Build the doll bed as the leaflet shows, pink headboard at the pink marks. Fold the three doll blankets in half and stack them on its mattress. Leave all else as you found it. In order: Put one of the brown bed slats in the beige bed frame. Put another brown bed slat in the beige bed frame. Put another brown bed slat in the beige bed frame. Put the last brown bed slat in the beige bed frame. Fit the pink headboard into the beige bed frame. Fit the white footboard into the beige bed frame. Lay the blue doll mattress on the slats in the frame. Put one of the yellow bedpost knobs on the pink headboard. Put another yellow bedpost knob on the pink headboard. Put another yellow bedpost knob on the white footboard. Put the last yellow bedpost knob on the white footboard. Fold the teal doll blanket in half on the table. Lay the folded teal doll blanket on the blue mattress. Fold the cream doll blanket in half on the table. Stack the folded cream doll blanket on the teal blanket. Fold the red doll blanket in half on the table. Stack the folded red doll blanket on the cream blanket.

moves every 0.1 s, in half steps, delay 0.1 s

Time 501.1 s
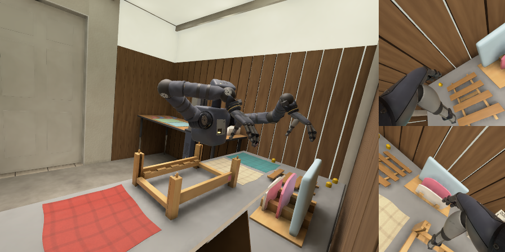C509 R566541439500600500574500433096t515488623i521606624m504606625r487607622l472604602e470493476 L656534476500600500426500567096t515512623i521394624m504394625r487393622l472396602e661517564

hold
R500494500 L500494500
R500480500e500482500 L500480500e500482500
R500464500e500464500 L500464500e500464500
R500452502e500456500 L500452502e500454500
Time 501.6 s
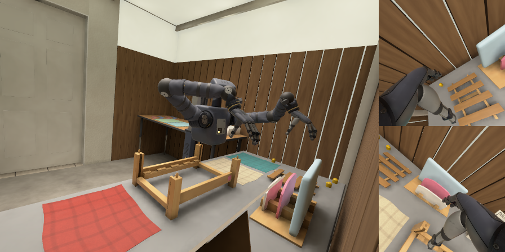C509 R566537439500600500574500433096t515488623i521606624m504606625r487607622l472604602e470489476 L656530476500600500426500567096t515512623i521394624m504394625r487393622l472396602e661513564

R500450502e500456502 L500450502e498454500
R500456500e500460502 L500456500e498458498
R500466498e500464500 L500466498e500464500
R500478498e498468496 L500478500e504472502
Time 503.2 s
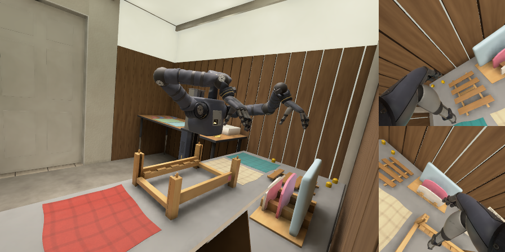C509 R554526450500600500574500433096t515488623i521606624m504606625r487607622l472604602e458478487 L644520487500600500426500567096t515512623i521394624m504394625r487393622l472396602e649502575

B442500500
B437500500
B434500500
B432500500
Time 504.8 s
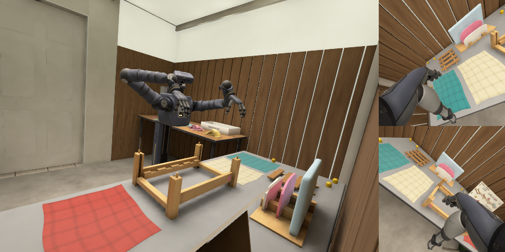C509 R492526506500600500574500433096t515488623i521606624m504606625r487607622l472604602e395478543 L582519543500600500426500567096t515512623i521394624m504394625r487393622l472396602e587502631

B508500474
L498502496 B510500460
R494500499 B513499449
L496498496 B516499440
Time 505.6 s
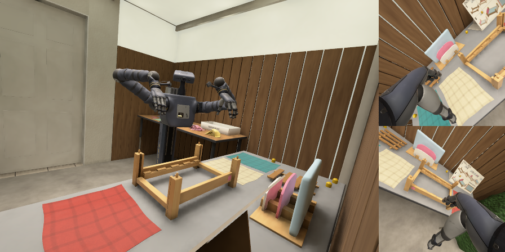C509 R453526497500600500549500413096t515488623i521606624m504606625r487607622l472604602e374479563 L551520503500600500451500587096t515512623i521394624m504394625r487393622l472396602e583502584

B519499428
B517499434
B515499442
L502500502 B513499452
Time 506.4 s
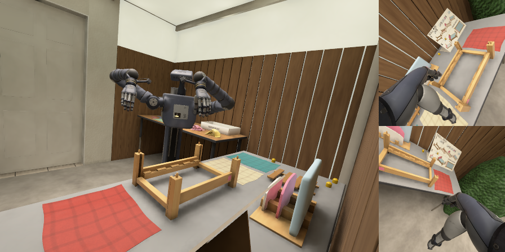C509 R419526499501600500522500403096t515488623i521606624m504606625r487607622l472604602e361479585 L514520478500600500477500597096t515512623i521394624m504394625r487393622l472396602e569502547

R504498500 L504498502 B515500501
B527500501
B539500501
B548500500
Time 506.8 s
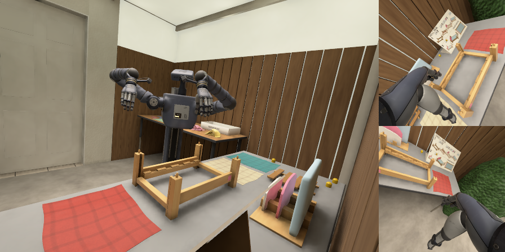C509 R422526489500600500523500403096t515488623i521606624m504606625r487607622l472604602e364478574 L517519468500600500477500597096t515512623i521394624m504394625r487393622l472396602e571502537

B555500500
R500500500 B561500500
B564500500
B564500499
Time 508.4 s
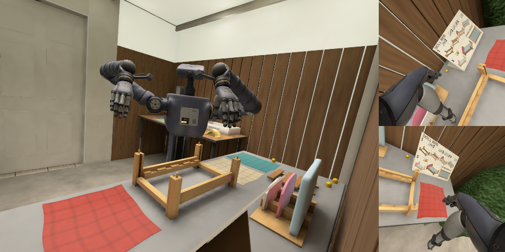C509 R436526429500600500522500403096t515488623i521606624m504606625r487607622l472604602e377478514 L531519407500600500477500597096t515512623i521394624m504394625r487393622l472396602e585502477

hold
hold
hold
hold
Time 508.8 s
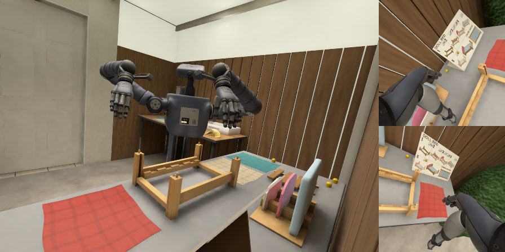C509 R436526429500600500522500403096t515488623i521606624m504606625r487607622l472604602e377478514 L531519408500600500477500597096t515512623i521394624m504394625r487393622l472396602e585502477

hold
hold
Li501500500m501500500r500516501l500505502
Li502500500r500544493l502529507
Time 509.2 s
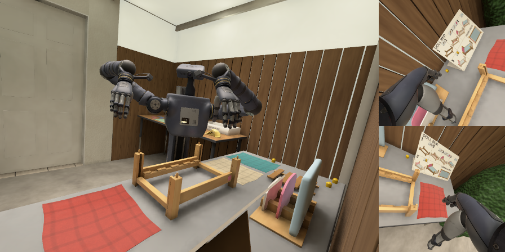C509 R436526429500600500522500403096t515488623i521606624m504606625r487607622l472604602e377478514 L531519408500600500477500597096t515512623i521394624m504394625r488397622l472397603e585502477

Li502500500m502500500r502562465l506558491
Lr503547448l507558463
Lr502519458l505532455
Lr501503482l501507468
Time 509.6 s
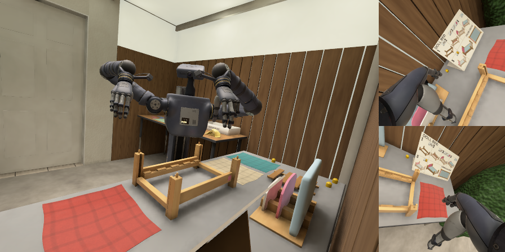C509 R436526429500600500522500403096t515488623i521606624m504606625r487607622l472604602e377478514 L531519407500600500477500597096t515512623i523394624m506394625r490460574l479462573e585502477

Ll500500490
Lt500498501i501504501m500502500r500500495l500499495
L509502507500498500500t500489501i501514501m500511500
L522504516t500489501i500514501m500512500
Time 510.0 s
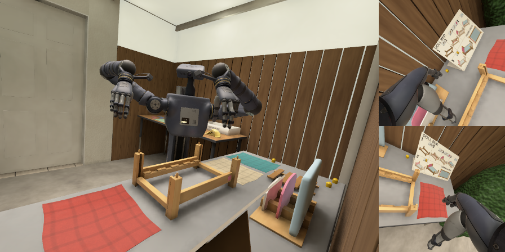C509 R435526429500600500522500403096t515488623i521606624m504606625r487607622l472604602e377478514 L531519408500600500477500597095t515508624i524401626m506398625r490460567l478461560e586502477

L539506526500496500500t500487500i500511500m500512500
L554508536500492500500t500488500i500511500m500512500
L568512545500490500500t500487500i500511500m500512500
L576512550502490500500t500493500i500510500m500512500
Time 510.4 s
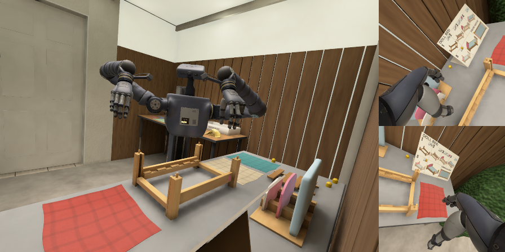C509 R436526429500600500522500403096t515488623i521606624m504606625r487607622l472604602e377478514 L542521415500600499472501596062t515492624i524417626m506414625r490460566l478461560e597505481

L579514553502490500500t500495500i500505500m500505500e571512544
L581514553502490500500t500496500i500503500m500505500e575506554
L581512553500490500500e572492562
L579512553500488500500t500499500m500501500e568498565
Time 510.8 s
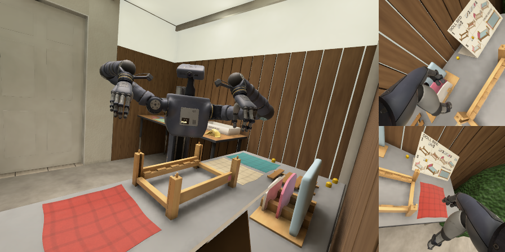C509 R436526429500600500522500403096t515488623i521606624m504606625r487607622l472604602e377478514 L560524427500600499465501593049t515486624i524423626m506422625r490460566l478461560e613506493

L579514555502488500500t500491499i500505499m500505499r500500499l501500499e559510562
L579514553502490500500t500499500i500501500m500501500r500500501l501500500e556516564
L581514553502490500500t500499500i500499500r500500501
L581514553502490500500
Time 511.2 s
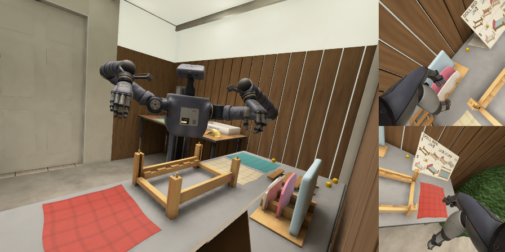C509 R436526429500600500522500403096t515488623i521606624m504606625r487607622l472604602e377478514 L577528439500600500457500590044t515483624i524424625m506424625r490460566l479461559e626510508

L579512553500488500500m500499500
L579514553500488500500
L579516553502490500500
L579518553502490500500
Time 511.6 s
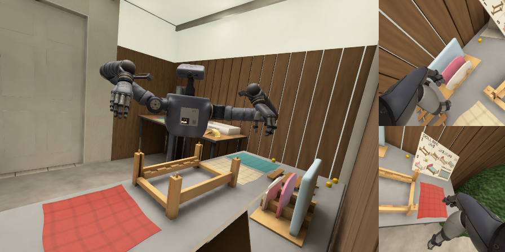C509 R436526429500600500522500403096t515488623i521606624m504606625r487607622l472604602e377478514 L595531451500600500449500586046t515483624i524423625m506423625r490460567l479461560e635514525

L578522551502488500500
L578522551500490500500
L576526552500490500500
L574532552500490500500
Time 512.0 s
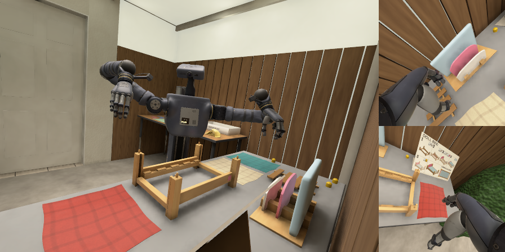C509 R436526429500600500522500403096t515488623i521606624m504606625r487607622l472604602e377478514 L612536462500600500443500582046t515483624i524423625m506423625r490460567l479461560e639517545

L572538552500490500500
L570542550500490500500
L568550547500490500500
L564558545500490500500
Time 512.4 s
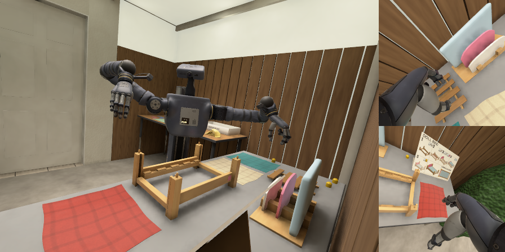C509 R436526429500600500522500403096t515488623i521606624m504606625r487607622l472604602e377478514 L627545473499600500437500577046t515483624i524423625m506423625r490460567l479461560e639519566

L553566540500490500500
L544576535500492498500
L538582530500494498500
L533584528500494500500
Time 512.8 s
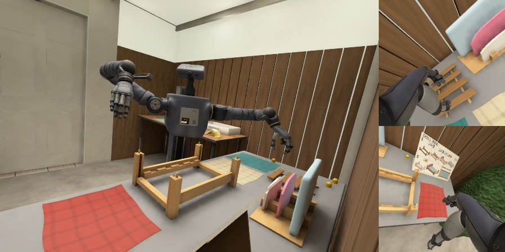C509 R436526429500600500522500403096t515488623i521606624m504606625r487607622l472604602e377478514 L638562481500600500432500573046t515483624i524423625m506423625r490460567l479461560e635517579

L529576525500494500500e491496527
L524562519500496500500e494500519
L518544514500498500500e497504508
L511530511500498500500e497500506
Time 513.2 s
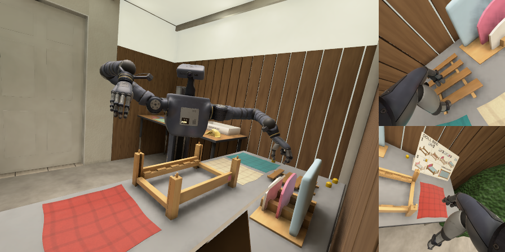C509 R436526429500600500522500403096t515488623i521606624m504606625r487607622l472604602e377478514 L643576486500600500430500571046t515483624i524423625m506423625r490460567l479461560e634517583

L507514505
hold
L500500500
hold
hold
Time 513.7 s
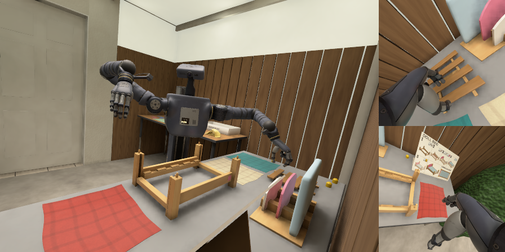C509 R436526429500600500522500403096t515488623i521606624m504606625r487607622l472604602e377478514 L644577486500600500430500571046t515483624i524423625m506423625r490460567l479461560e633516584

L500506498
L500514498
L500524500
L500532500
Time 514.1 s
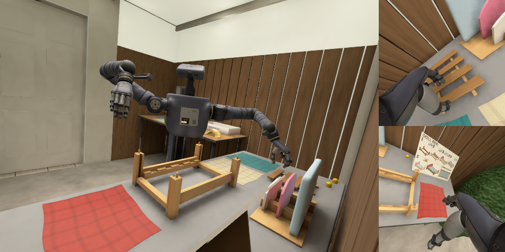C509 R436526429500600500522500403096t515488623i521606624m504606625r487607622l472604602e377478514 L644580486500600500430500571046t515483624i524423625m506423625r490460567l479461560e634516583

L498540498
L498546498
L500544498
L500536498
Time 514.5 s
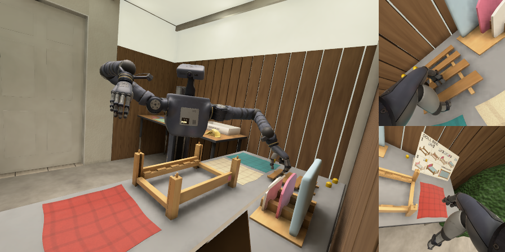C509 R436526429500600500522500403096t515488623i521606624m504606625r487607622l472604602e377478514 L644590486500600500430500571046t515483624i524423625m506423625r490460567l479461560e635517580

L500526500
L498516500
L500510500
hold
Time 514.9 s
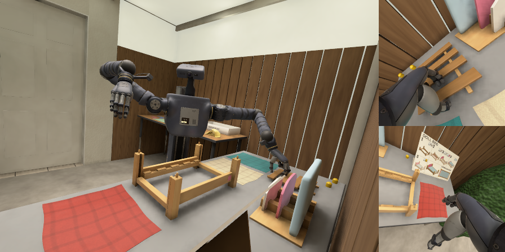C509 R435526429500600500522500403096t515488623i521606624m504606625r487607622l472604602e377478514 L643593486500600499430501571046t515483624i524423625m506423625r490460567l479461560e635517579

hold
Lt500498500i500503500m501501501
Lt500495500i500505500m500504501
Li500505500
L498508502t500496500i500505500m500505500
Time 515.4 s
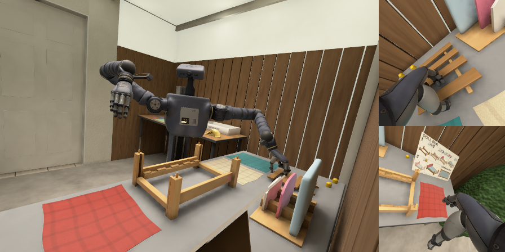C509 R435526429500600500522500403096t515488623i521606624m504606625r487607622l472604602e377478514 L644593485501600499429501571040t515480624i524427625m506425626r490460567l479461560e635517579

L498508502t500496500i500505500m500505500
Li500505500m500505500
Lt500496500i500505500m500504500
Lt500496500i500505500m500504500
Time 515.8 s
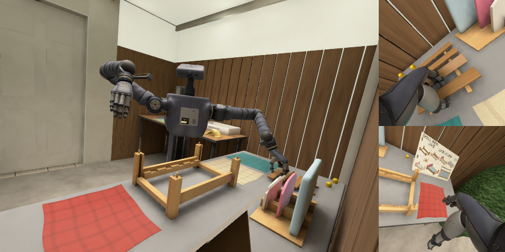C509 R435526429500600500522500403096t515488623i521606624m504606625r487607622l472604602e377478514 L643594486500600499429501571029t515476624i524433626m506432625r490460567l479461560e635517579

Lt500501500i500501500m500505500
Lt500495499i499503499m500502499r500500499
Lt501486497i499506498m500504498r500500497l500500498
Lt501478494i499509497m500507497
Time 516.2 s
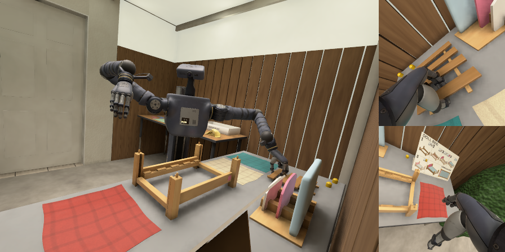C509 R436526429500600500522500403096t515488623i521606624m504606625r487607622l472604602e377478514 L643594486500600500430500571027t515476624i524435625m506434625r490460566l479461559e635517579

Li499509497r500500497l501500497
Li499511497m500509497r500500497
Lr500500497l501500498
Lr500500497l500500498
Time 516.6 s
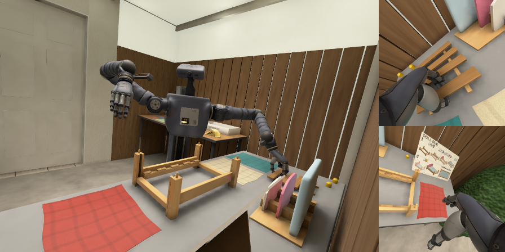C509 R436526429500600500522500403096t515488623i521606624m504606625r487607622l472604602e377478514 L643594486500600500430500571025t515474624i524435625m506434625r490460562l479461556e635517579

hold
L500498500t502480494r500500497l500500498
L500488500
L500474500r500499497l500499498
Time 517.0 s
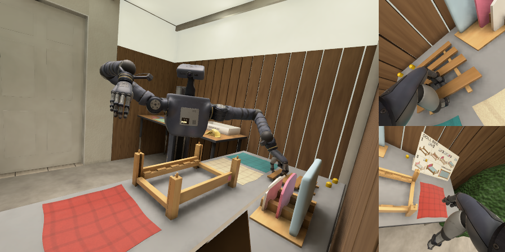C509 R436526429500600500522500403096t515488623i521606624m504606625r487607622l472604602e377478514 L643593486500600500430500571025t515474624i524435625m507434625r490460559l479461553e635517579

L498454500
L496436498500502500500
L483424492500508500500r499499499l500499499
L468418486500514500500
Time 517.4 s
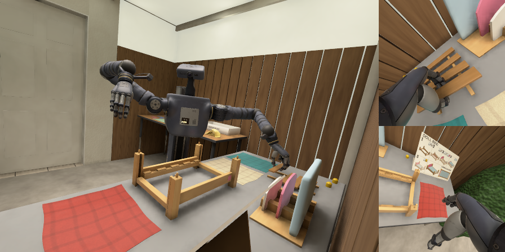C509 R436526429500600500522500403096t515488623i521606624m504606625r487607622l472604602e377478514 L642580485500600500431500573025t515474624i524435625m507434625r490459557l479459552e634516582

L455420479502518500500
L445424474502522500500t503480494m499510496r500498499l500499499
L439430473500524500500
L438432471500526500500
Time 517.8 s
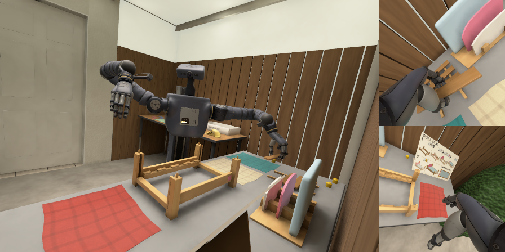C509 R436526429500600500522500403096t515488623i521606624m504606625r487607622l472604602e377478514 L630563480500600500444500583025t516474624i524435625m506434625r490457556l478458551e635517579

L434438469500528502500
L428446466500528502500
L423456463500526500500
L419464461500528500500
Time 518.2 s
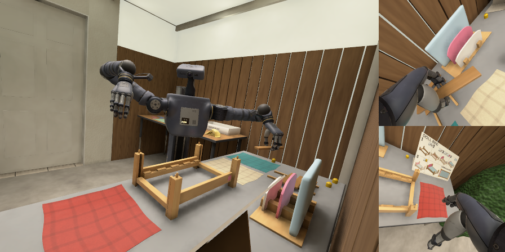C509 R436526429500600500522500403096t515488623i521606624m504606625r487607622l472604602e377478514 L615551473500600500462500592025t516474624i524435625m506434625r490457556l478458551e638519568

L417472459500528500500
Re500500500 L417480457500528500500e507500417
L415488457500528502500
L415492457500526502500
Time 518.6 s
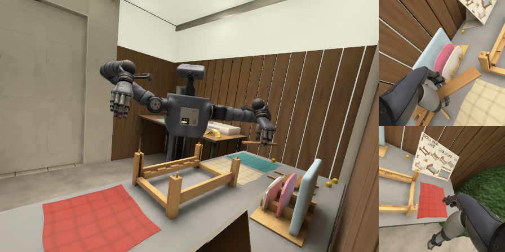C509 R436526429500600500522500403096t515488623i521606624m504606625r487607622l472604602e377478514 L596546463500600500482500598025t516474624i524435625m506434625r490457556l478458551e640519550

L413498458500526500500
L412500456498526500500
L414500455500526500500
L415500457500526500500e476498414
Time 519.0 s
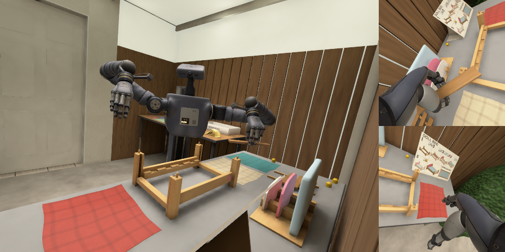C509 R436526429500600500522500403096t515488623i521606624m504606625r487607622l472604602e377478514 L577546454500600501502499600025t516474624i524435625m506434625r490457556l478458551e636520529

L413500458498526502500e470496417
L413500458498526502500e464500418
L415498457500526500500e458502418
L414498455500526500500e457498422
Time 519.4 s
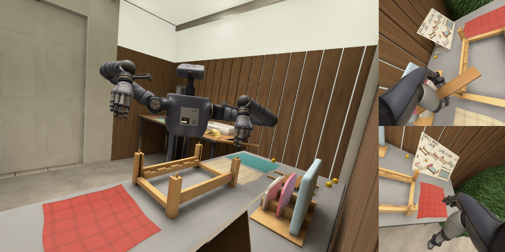C509 R436526429500600500522500403096t515488623i521606624m504606625r487607622l472604602e377478514 L558546444500600501522499598025t516474624i524435625m506434625r490457556l478458551e629520511

L414500455498526500500e453498427
L415500457498528500500e450500431
L413500458500528502500e444502434
Re502500500 L413500458500526502500e441500438
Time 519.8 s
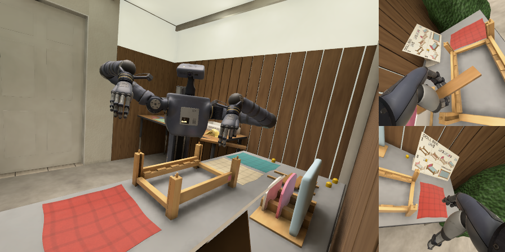C509 R436526429500600500522500403096t515488623i521606624m504606625r487607622l472604602e377478514 L539546435500600501542499591025t516474624i524435625m506434625r490457556l478458551e617519495

L415500457498526500500
L415500457498526500500
L415502457498524500500
L415508457498524500500
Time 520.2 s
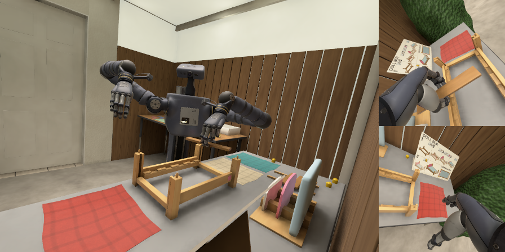C509 R436526429500600500522500403096t515488623i521606624m504606625r487607622l472604602e377478514 L520546425501600501559499581025t516474624i524435625m506434625r490457556l478458551e602519483

L415518459500524502500
L417530461500520502500
L425544464498516500500e432514472
L434558467498512500500
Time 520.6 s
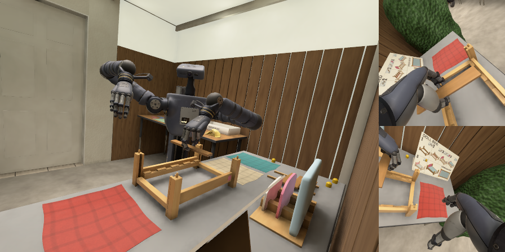C509 R436526429500600500522500403096t515488623i521606624m504606625r487607622l472604602e378478514 L502553416500600501571499571025t516474624i524435625m506434625r490457556l478458551e585522475

L444570472
L453578477
L464574482
L472564487498500500500
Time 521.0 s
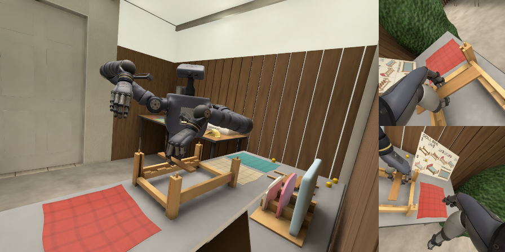C509 R436526429500600500522500403096t515488623i521606624m504606625r487607622l472604602e378478514 L491568411500600501573499569025t516474624i524435625m506434625r490457556l478458551e574530472

L481546490
L485528494
L494514497
hold
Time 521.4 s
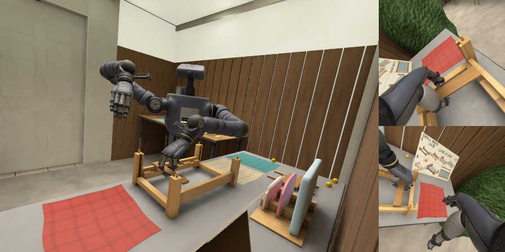C509 R436526429500600500522500403096t515488623i521606624m504606625r487607622l472604602e378478514 L488576410500600500573500569025t516474624i524435625m506434625r490457556l478458551e571534472

hold
hold
L500502500
L498508500t501480495i498511497m500509497
L498514498
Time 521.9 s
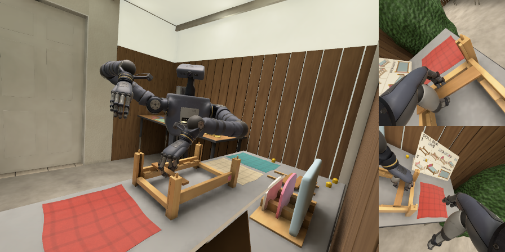C509 R436526429500600500522500403096t515488623i521606624m504606625r487607622l472604602e378478514 L488577410500600500573500569025t516474624i524435625m506434625r490457556l478458551e571534472

L498516498
L500520500
L500524500
L500522500
